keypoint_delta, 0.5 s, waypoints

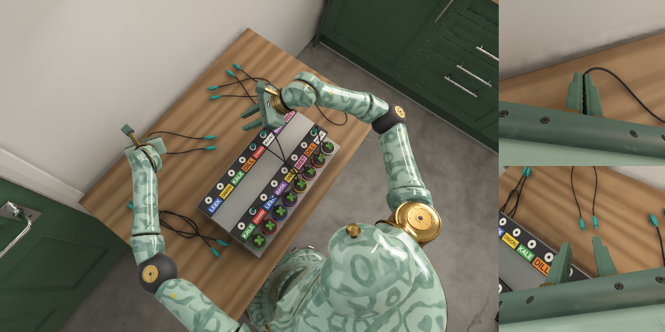R 33 857 433, -69 72 -9, -13 -1 99, 30. L -287 979 413, -24 76 61, 92 -2 38, 2. Base. Camera 1030, 5 95 32, 100 -5 0

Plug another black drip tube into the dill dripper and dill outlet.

R485514492501500500501500500 L558328499554494511542494524 B500500500
